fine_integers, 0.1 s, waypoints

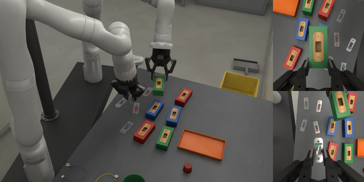R 360 -83 161, 4 29 -96, 99 -13 0, 23. L 448 110 124, 3 -31 -95, -100 -8 0, 44. Camera 553 -933 905, -15 76 -64, 98 20 1
36040,-8342,16080,-22032,-19296,-3336,2297,44794,11020,12446,21364,-19758,3435,4411

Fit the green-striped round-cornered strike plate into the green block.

40242,-6129,17506,-21911,-19366,-3259,2045,44350,7507,12867,21244,-19823,3466,3475
